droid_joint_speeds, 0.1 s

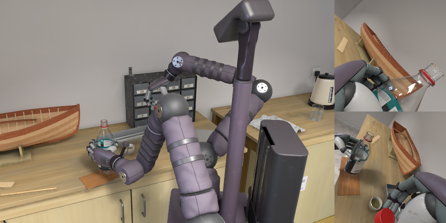R joints -17 -47 -25 120 -29 65 -15, 271 -485 263, 0 0 -100, 100 8 0, 27, tips 15 20 139, 21 63 141, 4 62 140, -12 57 136, -27 60 121. L joints -71 52 -17 120 18 -65 82, 478 -307 163, 20 -98 -2, -98 -20 -5, 61, tips 15 -4 140, 21 -80 141, 4 -80 140, -12 -80 136, -28 -80 120. Torso joints 489. Camera 115 851 806, 8 -92 -39, -100 -9 1

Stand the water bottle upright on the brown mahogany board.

[-0.01, 0.02, 0.01, -0.03, 0.01, 0.01, 0.01, 0.89, 0.000, 0.000, 0.000, 0.000, 0.000, 0.000, 0.000, 0.000, 0.000, 0.000, 0.000, 0.000, 0.000, 0.000, 0.000, 0.04, 0.12, 0.04, -0.02, 0.03, -0.11, -0.01, 0.60, 0.000, 0.000, 0.000, 0.000, 0.000, 0.000, 0.000, 0.000, 0.000, 0.000, 0.000, 0.000, 0.000, 0.000, 0.000, 0.000]
